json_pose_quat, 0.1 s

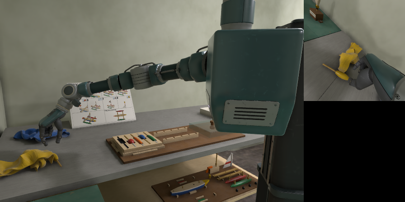R 723 -182 78, -1 0 -100, 65 76 0, 17, tips 15 24 125, 15 69 125, 6 43 74, -10 40 66, -21 39 59. Base. Camera 153 559 422, 18 -96 -20, -98 -19 1
{"arm": {"position": [0.723, -0.182, 0.078], "rotation": [0.005, -0.345, -0.939, 0.000], "gripper": 0.017, "thumb": [0.015, 0.024, 0.125], "index": [0.015, 0.069, 0.125], "middle": [0.006, 0.043, 0.074], "ring": [-0.010, 0.040, 0.066], "little": [-0.021, 0.039, 0.059]}, "base": [0.000, 0.000, 0.000]}

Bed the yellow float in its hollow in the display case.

{"arm": {"position": [0.723, -0.182, 0.074], "rotation": [0.004, -0.345, -0.939, 0.000], "middle": [0.006, 0.044, 0.073]}}
